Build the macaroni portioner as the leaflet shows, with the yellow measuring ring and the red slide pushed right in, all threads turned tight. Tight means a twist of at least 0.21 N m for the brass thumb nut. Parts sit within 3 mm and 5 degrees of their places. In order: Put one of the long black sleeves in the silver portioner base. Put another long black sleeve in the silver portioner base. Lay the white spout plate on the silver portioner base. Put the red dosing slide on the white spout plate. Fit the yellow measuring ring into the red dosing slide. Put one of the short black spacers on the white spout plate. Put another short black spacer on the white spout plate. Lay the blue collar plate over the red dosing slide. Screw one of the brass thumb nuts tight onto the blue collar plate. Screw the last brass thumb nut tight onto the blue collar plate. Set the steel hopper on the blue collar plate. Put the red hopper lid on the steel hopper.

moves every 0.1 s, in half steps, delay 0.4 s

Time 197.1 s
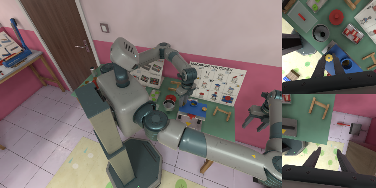C547 R649698360500600500593500464063e602638285 L560698411500600500585500552027e530636488

L498502496500354500500e492492511
L497502495502350499500
L498502496500348500500
L498502496500346500500
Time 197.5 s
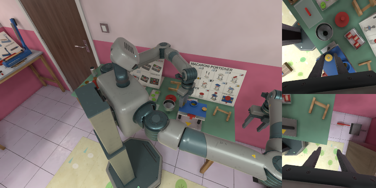C547 R649698360500600500593500464063e602638285 L560698412500600500567500575039e530636488

L499502498500346500500
L500500496501346502500e492492511
L500500496501348502500
L500500496500348500500
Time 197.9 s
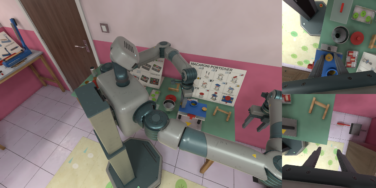C547 R649698360500600500593500464063e602637285 L560698411500600500490500600039e530634488

L498500496500348500500
L498502496500346500500
L498502496500346500500e490488515
L498502496501346502500
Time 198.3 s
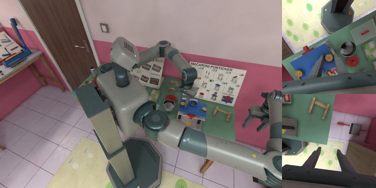C547 R649698360500600500593500464063e602637285 L560698411500600500413500550039e530632487

L498502496501348502500
L500500496500348500500
L501500497502348499500
L499500498500348500500
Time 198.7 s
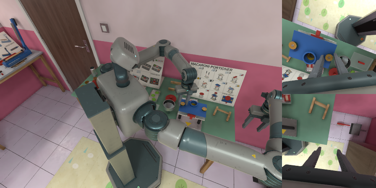C547 R649698360500600500593500464063e602637285 L560698411500600500402500478039e529631488

L498502496500346500500
L498502496500346500500e490488515
L500502496500346500500
L500500496500348500500
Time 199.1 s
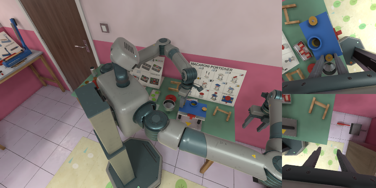C547 R649698360500600500593500464063e602637285 L560698411500600500452500413039e529628487

L500500496500348500500
L498502496500348500500
L499502498500354500500e488486516
L499502498500394500500
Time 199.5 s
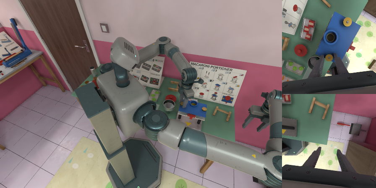C547 R649698360500600500593500464063e602637285 L560698411500600500534500406039e529626487

L500500496500438500500
hold
hold
hold
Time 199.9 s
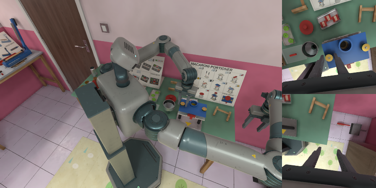C547 R649698360500600500593500464063e602637285 L560698411500600500592500460039e529623487

hold
L499502498500500500461
hold
hold
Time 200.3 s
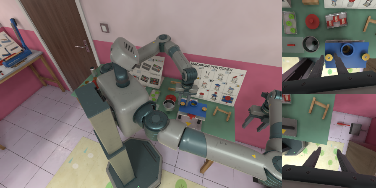C547 R649698360500600500593500464063e602637285 L560698411500600500597500478039e529621486

hold
L499502498500508500500
L499502498500548500500
L499502498500594500500
L499502498500628500500
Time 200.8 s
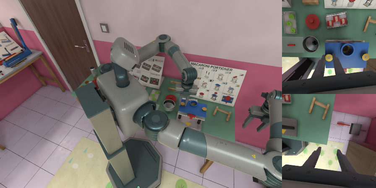C547 R649698360500600500593500464063e602637285 L560698411500600500597500478027e529621487

L499502498500644500500
L499502498500650500500e493524517
L501502497500652500500
L501502497500652500500
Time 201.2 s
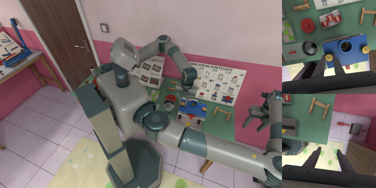C547 R649698360500600500593500464063e602637285 L560698411500600500582500442027e529623487

L501502497500654500500
L501502497500654500500
L501502497500654500500
L501502497500652500500e492518515
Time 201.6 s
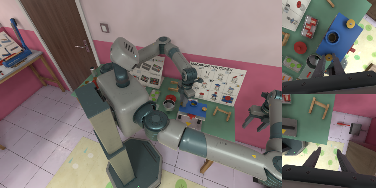C547 R649697360500600500593500464063e602637285 L560698411500600500522500403027e529626487

L499502498500652500500
L499502498500652500500
L499502498500654500500
L499502498500654500500
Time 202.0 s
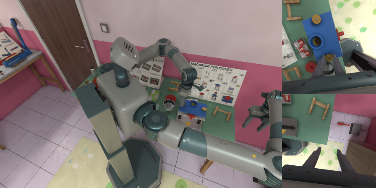C547 R649698360500600500593500464063e602637285 L560698411500600500442500419027e529629487

L499502498500654500500
L499502498500652500500
L499502498500652500500e491514516
L499502498500652500500
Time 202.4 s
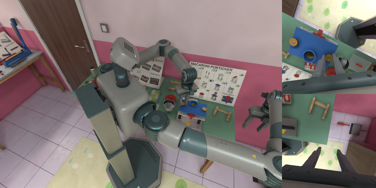C547 R649698360500600500593500464063e602637285 L560698411500600500401500489027e529631488

L499502498500654500500
L499502498500654500500
L499502498500654500500
L499502498500652500500
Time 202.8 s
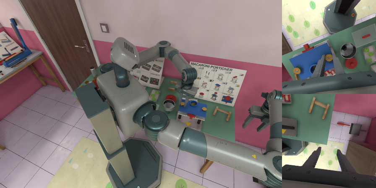C547 R649698360500600500593500464063e602637285 L560698411500600500426500567027e530633488

L499502498500652500500
L499502498500652500500e491508514
L499502498500646500500
L499502498500606500500
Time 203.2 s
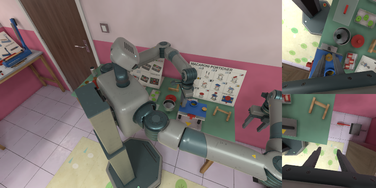C547 R649698360500600500593500464063e602637285 L560698411500600500501500600027e530635488

L499502498500562500500
hold
hold
hold
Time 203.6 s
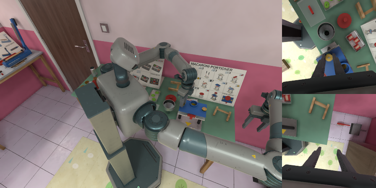C547 R649698360500600500593500464063e602638285 L560698411500600500574500567027e530636488

hold
hold
hold
hold
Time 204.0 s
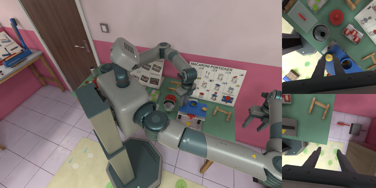C547 R649698360500600500593500464063e602638286 L560698411500600500585500553027e530636488

hold
L499502498500454500512
L499502498500408500500
L500502496500372500500
L499500494500356500500
L499500494500350500500
L500500496500348500500e492492511
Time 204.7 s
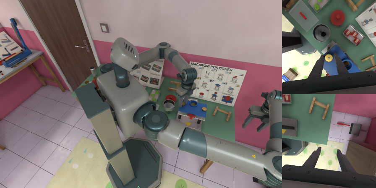C547 R649698360500600500593500464063e602638286 L560698412500600500579500562039e530636488

L498502496500348500500
L499502498500348500500
L498502496501348502500
L498502496501346502500
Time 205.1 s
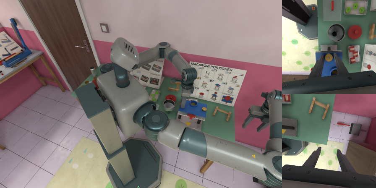C547 R649698360500600500593500464063e602638285 L560698411500600500502500600039e530635488

L500502496501346502500e492492511
L500502496502346499500
L500500496502348499500
L498500496500348500500
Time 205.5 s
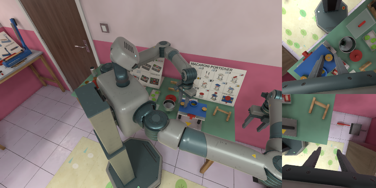C547 R649698360500600500593500464063e602637285 L560698411500600499434500575039e529634488

L498502496500348500500e490490515
L499502498500346500500
L499502498500346500500
L499500498500346500500
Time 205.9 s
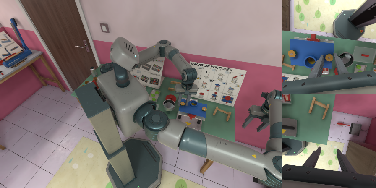C547 R649698360500600500593500464063e602637285 L560698411500600500400500501039e530632487

L498500496500348500500
L498500496500348500500
L500502496500348500500e490488515
L500502496500346500500
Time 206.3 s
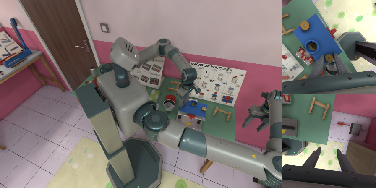C547 R649698360500600500593500464063e602638285 L560698411500600500433500425039e529629487

L500502496500346500500
L498500496500346500500
L498502496500348500500e490486512
L499500498500352500500
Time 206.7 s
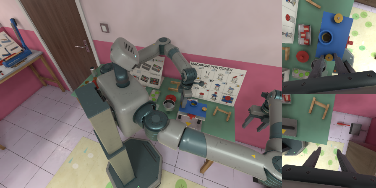C547 R649698360500600500593500464063e602638285 L560698411500600500511500401039e529627487

L501500497500390500500
L500500496500436500500
hold
L498502496
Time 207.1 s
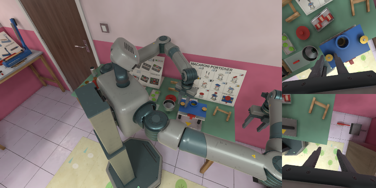C547 R649697360500600500593500464063e602638285 L560698411500600500582500443039e529624487

hold
hold
L499502498500500500461
hold
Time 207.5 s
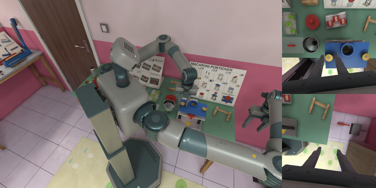C547 R649698360500600500593500464063e602637285 L560698411500600500597500477039e529622486

hold
hold
L500502496500504500500
L498502496500542500500
L498502496500588500500
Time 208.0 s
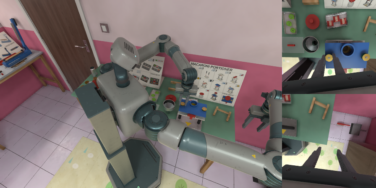C547 R649698360500600500593500464063e602637285 L560698411500600500597500477027e529622487

L498502496500626500500
L498502496500642500500
L498502496500650500500e493526517
L498502496500652500500
L498502496500652500500
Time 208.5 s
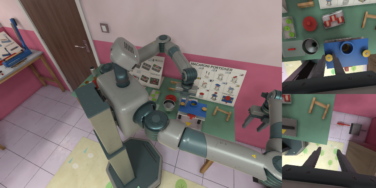C547 R649698360500600500593500464063e602637285 L560698411500600500592500460027e529623487

L498502496500652500500
L498502496500654500500
L499502498500654500500e492520515
L499502498500654500500
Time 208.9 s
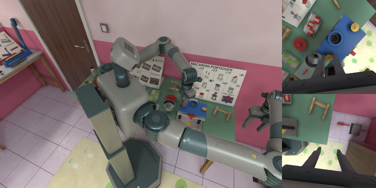C547 R649698360500600500593500464063e602637285 L560698411500600500535500406027e529626487

L499502498501652502500
L499502498501652502500
L499502498500652500500
L499502498500654500500
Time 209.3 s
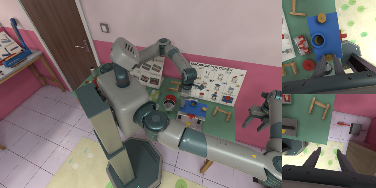C547 R649698360500600500593500464063e602637285 L560698411500600500453500412027e529629487

L499502498500654500500e491512516
L499502498500654500500
L499502498500652500500
L499502498500652500500
